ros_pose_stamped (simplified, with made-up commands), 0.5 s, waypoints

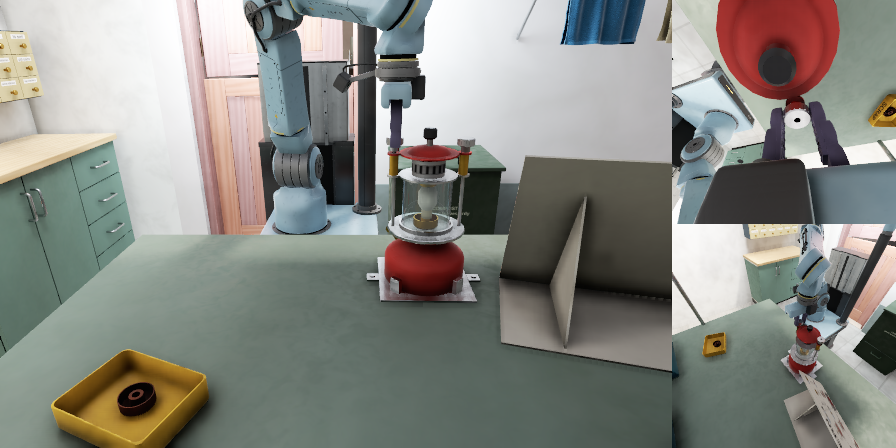R 467 230 261, 1 0 -100, 100 -9 1, 26. Base. Camera 1184 180 405, -92 -7 -39, -6 100 -3
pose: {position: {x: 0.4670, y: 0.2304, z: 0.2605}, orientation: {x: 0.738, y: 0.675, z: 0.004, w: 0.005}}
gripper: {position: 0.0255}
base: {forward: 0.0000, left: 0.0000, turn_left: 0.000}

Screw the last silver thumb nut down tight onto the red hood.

pose: {position: {x: 0.4740, y: 0.2393, z: 0.2584}, orientation: {x: 0.974, y: 0.225, z: 0.004, w: -0.001}}
gripper: {position: 0.0165}
